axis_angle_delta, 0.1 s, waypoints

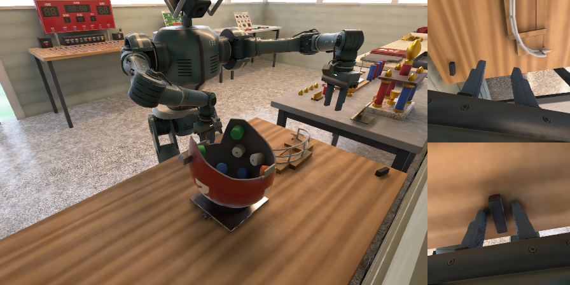R 234 -22 14, 1 0 -100, 28 -96 0, 40. L 521 326 236, 1 -1 -100, -99 13 -1, 40. Base. Camera 1020 -420 556, -75 41 -51, 48 88 0

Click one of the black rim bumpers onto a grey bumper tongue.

right position: 0.0 0.0 0.0; rotation: -0.34 0.92 -0.20 0.2; gripper: 0.0
left position: 0.0 -0.1 0.0; rotation: -0.55 0.84 0.01 0.5; gripper: 4.0
base: 0.0 0.0 0.1
